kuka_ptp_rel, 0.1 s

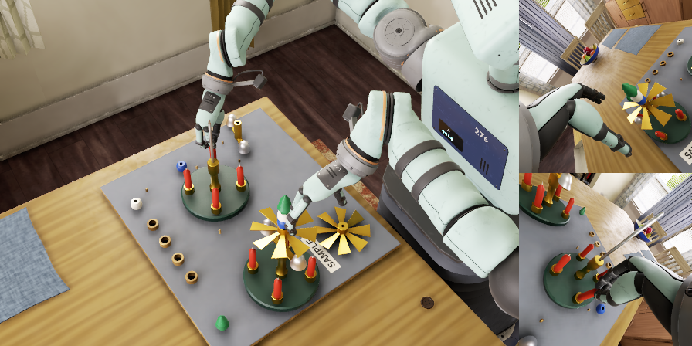R joints 69 104 -68 119 105 -40 15, 487 -343 120, 0 0 -100, 87 50 0, 2, tips 12 30 105, 20 44 105, 5 47 106. L joints 117 48 -70 118 115 -117 134, 467 16 273, 0 0 -100, -100 0 0, 81, tips 13 10 103, 18 -89 104, 3 -90 105. Torso joints 161. Camera 827 470 1049, -32 -56 -76, -87 49 0

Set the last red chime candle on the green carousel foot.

R: PTP_REL {A1 -0.31, A2 -0.23, A3 -0.17, A4 -0.14, A5 -0.47, A6 0.43, A7 -0.05}
R: GRIP(0.0)
R: SET_thumb({thumb_x 0.0, thumb_y 0.9, thumb_z -0.2})
R: SET_middle({middle_x -0.1, middle_y -1.2, middle_z 0.0})
L: PTP_REL {A1 -0.01, A2 -0.06, A3 -0.01, A4 -0.09, A5 -0.02, A6 0.00, A7 -0.05}
